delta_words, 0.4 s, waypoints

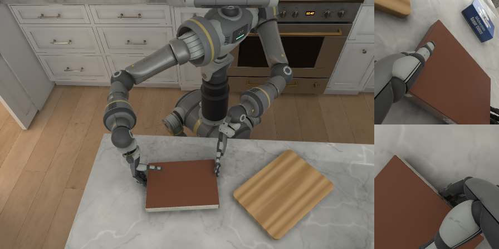R -183 962 540, 81 57 -13, -59 78 -23, 81, tips 13 -11 103, 18 94 102, 4 96 104, -10 93 101, -24 88 86. L 8 944 620, -95 18 -27, -33 -55 77, 26, tips 47 -87 63, 22 -118 85, 3 -133 80, -15 -125 77, -34 -105 70. Camera 1020, -4 77 63, 100 6 0

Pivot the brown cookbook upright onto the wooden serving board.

R right 18 down 1 near 1 ccw 1 tipright 1t500500500i499492503m499490502r500495501 L left 15 up 1 cw 1 tipleft 1 close 2t500500500i501498497m500505507r500503504l500500500
